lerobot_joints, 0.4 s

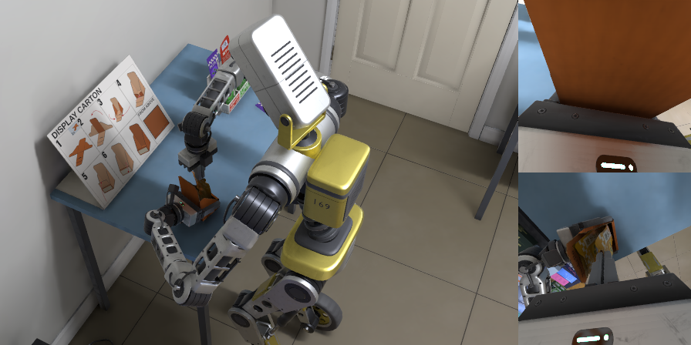R joints 88 13 -93 107 -93 88 -71, 343 18 925, 0 -1 -100, -26 -97 1, 2. L joints 21 30 -47 87 -68 67 -92, 337 2 805, -26 -93 -28, -96 26 1, 83. Torso joints 408. Base. Camera -369 1041 2363, 29 -59 -76, -88 -47 2
{"right_j1.pos": 87.6, "right_j2.pos": 12.9, "right_j3.pos": -93.1, "right_j4.pos": 107.1, "right_j5.pos": -93.3, "right_j6.pos": 87.5, "right_j7.pos": -70.7, "right_grip.pos": 2, "left_j1.pos": 21.1, "left_j2.pos": 29.8, "left_j3.pos": -46.7, "left_j4.pos": 86.5, "left_j5.pos": -68.2, "left_j6.pos": 66.8, "left_j7.pos": -91.7, "left_grip.pos": 75, "t1.pos": 408.2, "forward.pos": 0.0, "left.pos": 0.0, "turn_left.pos": 0.0}

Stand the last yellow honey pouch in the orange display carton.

{"right_j1.pos": 87.3, "right_j2.pos": 10.1, "right_j3.pos": -93.2, "right_j4.pos": 103.9, "right_j5.pos": -93.6, "right_j6.pos": 87.3, "right_j7.pos": -71.0, "right_grip.pos": 0, "left_j1.pos": 21.1, "left_j2.pos": 29.7, "left_j3.pos": -46.7, "left_j4.pos": 86.5, "left_j5.pos": -68.2, "left_j6.pos": 66.8, "left_j7.pos": -91.8, "left_grip.pos": 71, "t1.pos": 408.3, "forward.pos": 0.0, "left.pos": 0.0, "turn_left.pos": 0.0}
